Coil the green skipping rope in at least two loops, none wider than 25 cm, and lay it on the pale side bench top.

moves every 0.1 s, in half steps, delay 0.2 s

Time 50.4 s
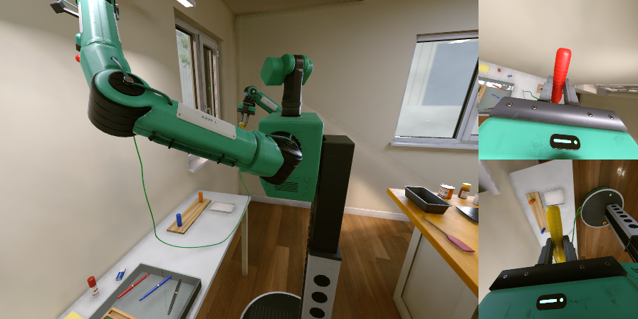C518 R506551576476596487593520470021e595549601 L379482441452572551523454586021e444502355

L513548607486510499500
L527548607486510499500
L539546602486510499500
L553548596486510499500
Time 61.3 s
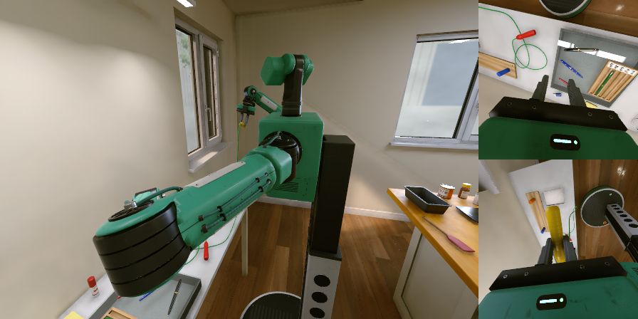C518 R506551575475596487593520470021e595548601 L432626394503595532478532408039e481547298

L529438366513486477500
L530440370511486477500
L526448387509490480500e583510482
L521458407507492484500e560510489
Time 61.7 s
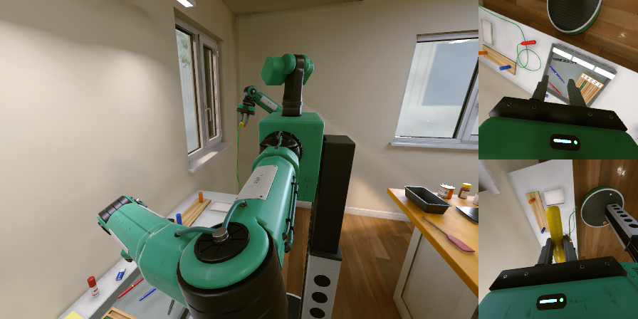C518 R506551575476596487593520470021e595548602 L439613366513590542495543410039e508546288

L516466425505494486500e540508494
L513474445504496490500
L509486470502498494500
hold
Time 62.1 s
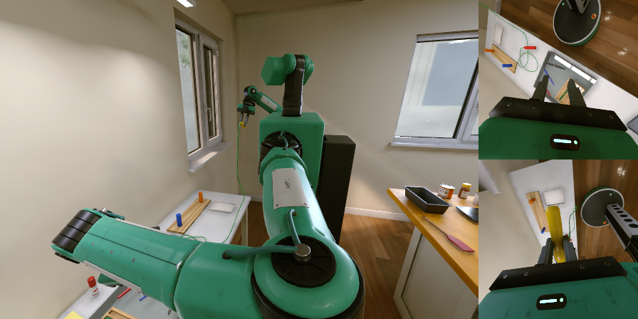C518 R505551575476596487593520470021e594548602 L443604346520585549506549413039e519548287

hold
hold
hold
hold
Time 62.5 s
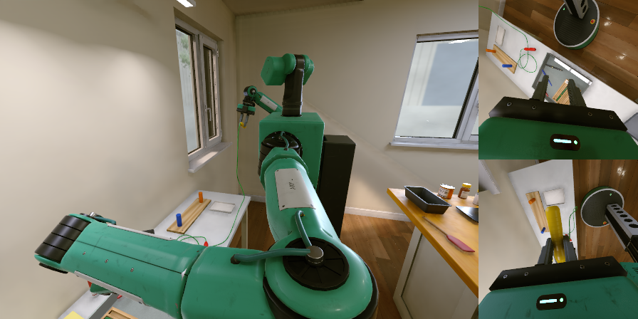C518 R505551575476596487593520470021e594548602 L443603345521585549507548413039e519548287

R481482485500492504500
R456464466500484508500
R436452451501480512500
R423446442501478514500e442424509 L500500498
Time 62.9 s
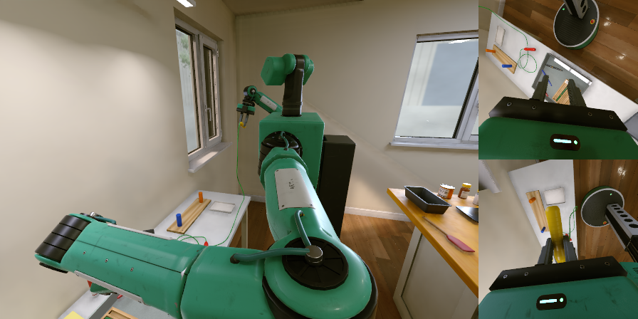C518 R503548573474596486594521474021e590543603 L444603345521585549507548413039e519548287

R417440438503476516500e438412503
R417438436503474518500
R417438436503474520500
R415438436503476520500
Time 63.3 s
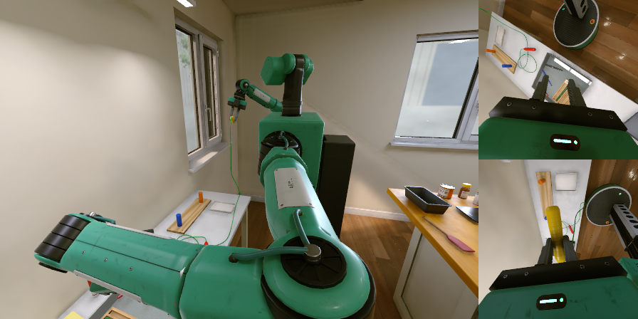C518 R485537561468593483595531490021e577525603 L443603345521585549507548413039e519548287

R413438438503476520500
R411440438503476520500
R403450447505476518500e421438474
R398462457507478514500e416444470
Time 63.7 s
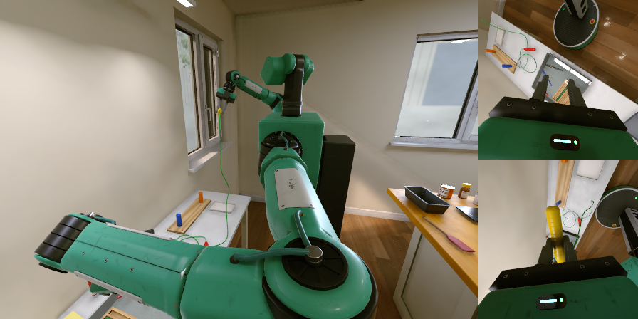C518 R466524547459589478590543509021e561510600 L443603345521585549507548413039e519548287

R390476467508480510500e408454466
R385490476510480507500e402464463
R383498474512478507500e398472457
R386500468512476507500e397476451
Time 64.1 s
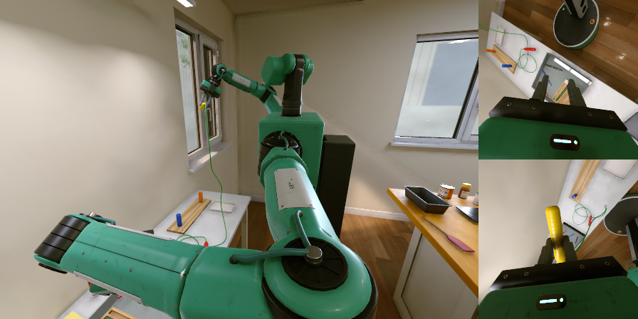C518 R443517538456587476583549526021e541500592 L443603345521585549507548413039e519548287

R392500455514474507500
R395500443516472507500
R406502429516468509500
R416502418517466511500
